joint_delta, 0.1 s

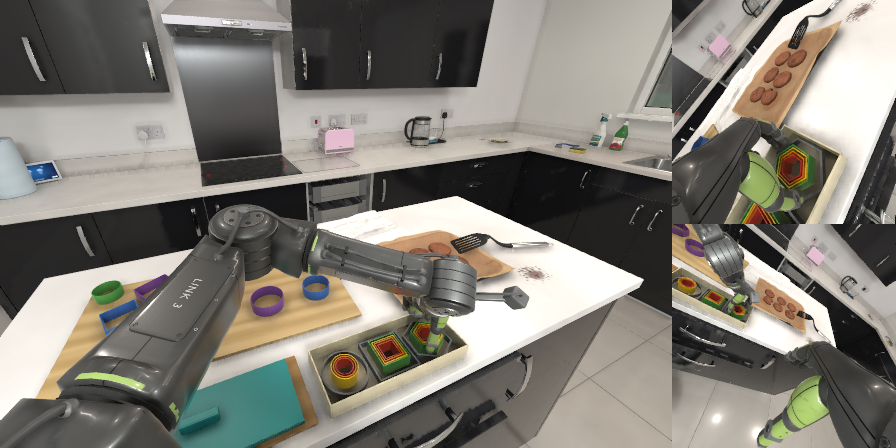R joints 84 55 -42 106 -88 96 -170, 449 -232 1197, 0 0 -100, 76 65 0, 96, tips 15 -12 123, 21 106 124, 4 106 125, -13 107 122, -28 104 102. L joints 97 26 -101 99 57 -87 101, 546 102 991, 1 0 -100, -91 -41 -1, 65, tips 14 -6 124, 24 -86 126, 7 -87 125, -10 -43 56, -22 -42 51. Torso joints 440. Base. Camera 102 46 1439, 76 46 -46, 52 -86 0

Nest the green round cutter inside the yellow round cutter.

R497502500504500498501500t500500500 L530525509523527487486499t500499500i500500500m500500500r500501504l500501502 T502 B500500500
